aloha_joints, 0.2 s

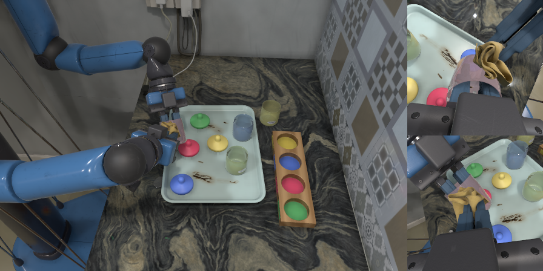R joints -4 -2 109 51 -86 -62, 463 -17 166, 20 79 -58, 96 -28 -6, 7. L joints -9 -3 109 38 -82 -52, 466 15 131, 24 -66 -71, -91 -41 7, 18. Torso joints 799. Base. Camera 588 -517 752, -6 66 -75, 100 8 -1
[-0.160, -0.047, 1.894, 0.669, -1.432, -0.911, 0.19, -0.066, -0.033, 1.899, 0.888, -1.501, -1.079, 0.07, 0.799, 0.000, 0.000, 0.000]

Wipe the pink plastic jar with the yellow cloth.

[-0.162, -0.046, 1.894, 0.673, -1.431, -0.911, 0.32, -0.071, -0.032, 1.899, 0.888, -1.497, -1.075, 0.08, 0.799, 0.000, 0.000, 0.000]
